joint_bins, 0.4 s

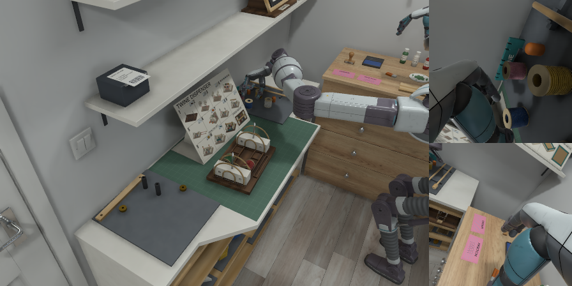R joints -1 90 89 137 101 -100 48, 432 -369 361, 0 0 -100, 100 0 0, 119, tips 21 -14 152, 30 130 154, 6 130 155. L joints 119 28 -85 71 30 -106 42, 932 306 75, -28 65 -71, -92 -39 0, 38, tips 21 -17 153, 22 -98 155, 8 -54 92. Torso joints 290. Base. Camera -104 1552 1034, 57 -53 -63, -69 -73 -1

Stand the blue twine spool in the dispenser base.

128 127 128 128 128 128 127 255 128 128 128 128 128 128 128 128 128 120 133 128 132 124 132 132 83 128 128 128 128 128 128 128 128 128 128 128 128 128
